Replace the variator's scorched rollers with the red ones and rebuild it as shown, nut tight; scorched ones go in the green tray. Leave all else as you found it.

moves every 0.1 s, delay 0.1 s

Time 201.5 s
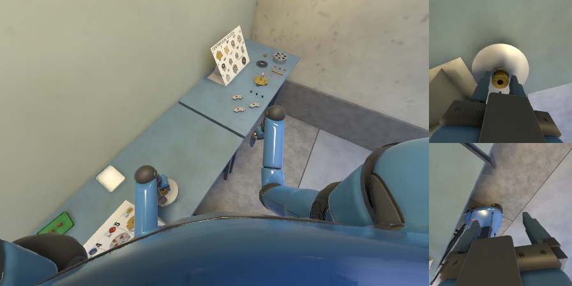C560 R559681355500600500599500516094e551648279 L434700298500600500587500550044e444650219

L500500500500445500500
L500500500500445500500
L500500500500445500500
L500500500500445500500
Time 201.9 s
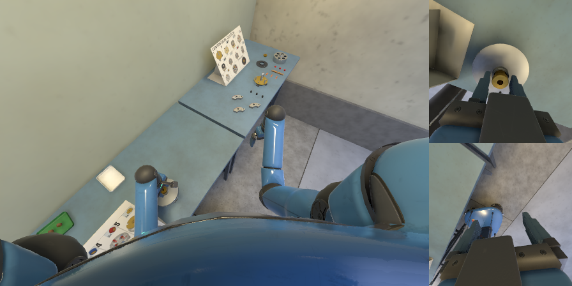C560 R559681355500600500599500516094e551648279 L434700298500600500510500600044e444650219

L500499500500445500500
L500499500500444500500
L500500499500445500500
L500500499500445500500
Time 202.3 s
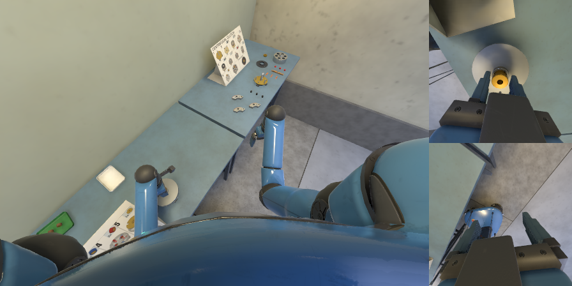C560 R559681355500600500599500516094e551648279 L434700298500600500440500580044e444650219

L500500500501449500476
L500500500501468500500
L500500500500489500500
hold
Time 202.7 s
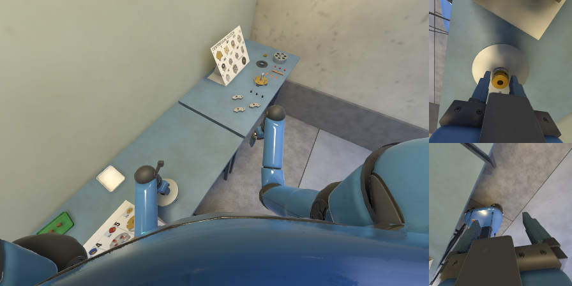C560 R559681355500600500599500516094e551648279 L434700298500600500405500532043e445650219

hold
hold
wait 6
L500500501500523500500
L500500501500547500500
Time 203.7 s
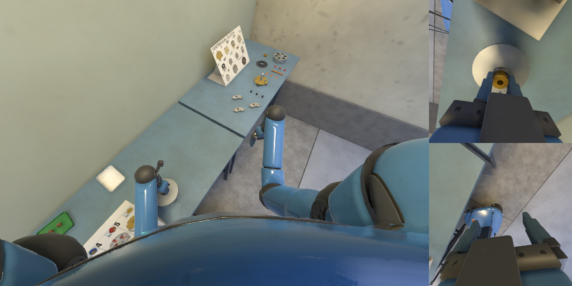C560 R559681355500600500599500516094e551648279 L434700298500600500407500537033e444650219

L500500501500555500500
L500500501500555500500
L500500501500555500500
L500500501500555500500
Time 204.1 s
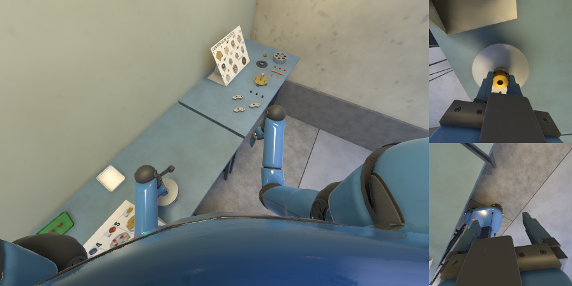C560 R559681355500600500599500516094e551648279 L434700298500600500464500593033e444650219

L500500501500555500500
L500500501500555500500
L500500500500556500500
L500500500500555500500
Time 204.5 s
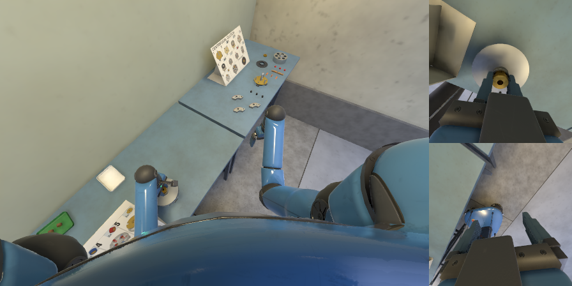C560 R559681355500600500599500516094e551648279 L434700298500600500546500589033e444650219

L500500500500555500500
L500500500500555500500
L500500500500555500500
L500500500500555500500
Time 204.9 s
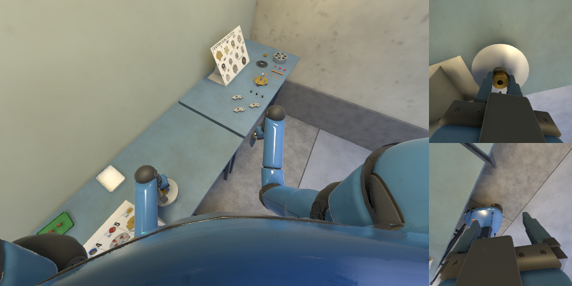C560 R559681355500600500599500516094e551648279 L434700298500600500594500535033e444650219

L500500500500556500500
L500500500500552500511
L500499500500532500500
L500499500500511500500
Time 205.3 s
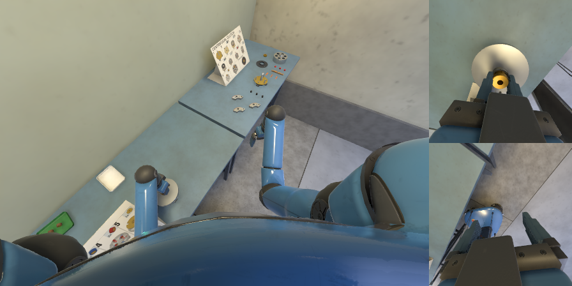C560 R559681355500600500599500516094e551648279 L434700298500600500587500450033e444650219

hold
L500500500500496500500
L500500500500476500500
L500500500500455500500
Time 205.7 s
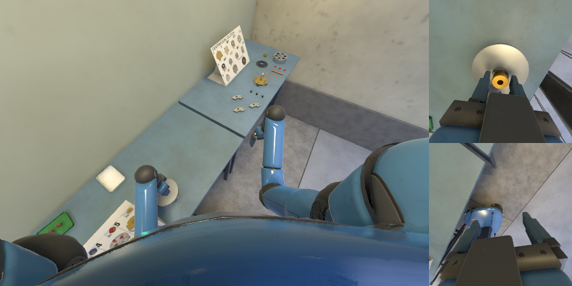C560 R559681355500600500599500516094e551648279 L434700298500600500588500453044e444650219

L500500500500447500500
L500500500500445500500
L500500500500445500500
L500500500500445500500
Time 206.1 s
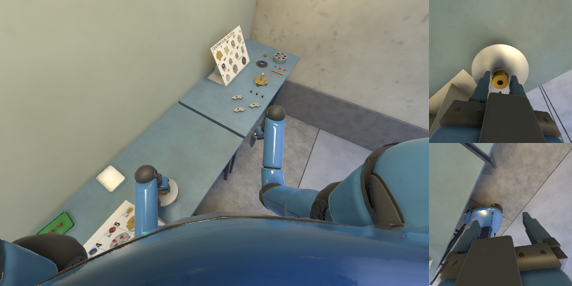C560 R559681355500600500599500516094e551648279 L434700298500600500598500521044e444650219

L500500500500445500500
L500499500500445500500
L500499500500445500500
L500500499500445500500
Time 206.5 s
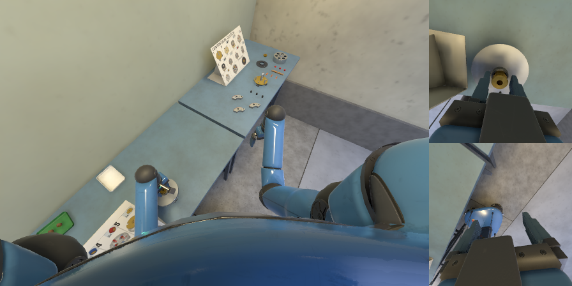C560 R559681355500600500599500516094e551648279 L434700298500600500540500592044e444650220

L500500499500445500500
L500500500500445500500
L500500500500445500500
L500500500500445500500
